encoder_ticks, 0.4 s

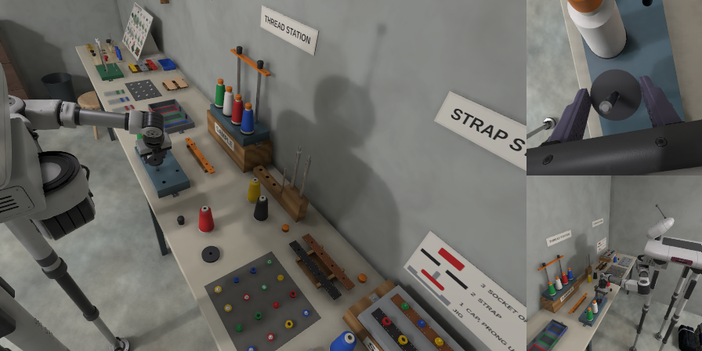R joints -106 100 98 127 111 87 -113, 519 363 104, 1 43 -90, 100 0 1, 56. Torso joints 663. Base. Camera 345 -571 830, 45 60 -67, 84 -54 8
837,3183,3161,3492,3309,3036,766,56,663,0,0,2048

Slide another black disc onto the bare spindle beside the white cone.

852,3147,3224,3484,3373,3013,742,46,663,0,0,2048
